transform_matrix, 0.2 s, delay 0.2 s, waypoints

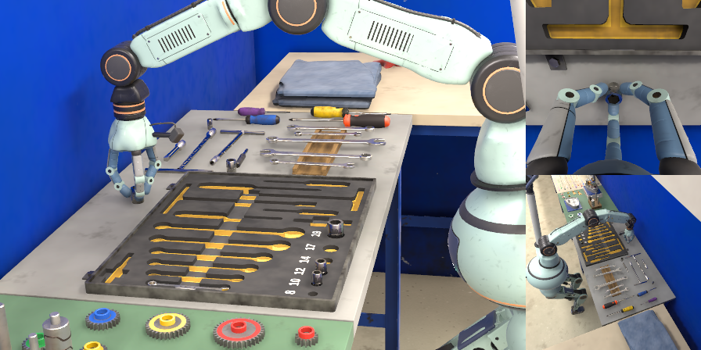R 641 24 824, 0 0 -100, 51 86 0, 22, tips 0 -18 147, 16 10 146, -17 10 147. Base. Camera 20 1507 1423, 23 -91 -34, -97 -23 -5
matrix: -0.863 0.505 0.004 0.641 0.505 0.863 0.003 0.024 -0.002 0.004 -1.000 0.824; gripper: 0.022; thumb: 0.000 -0.018 0.147; index: 0.016 0.010 0.146; middle: -0.017 0.010 0.147
base: 0.000 0.000 0.000

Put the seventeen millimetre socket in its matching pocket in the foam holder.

matrix: -0.863 0.505 0.004 0.642 0.505 0.863 0.003 0.024 -0.002 0.004 -1.000 0.832; gripper: 0.004; thumb: 0.000 -0.007 0.142; index: 0.004 0.002 0.140; middle: -0.003 0.003 0.140
base: -0.001 0.000 0.000
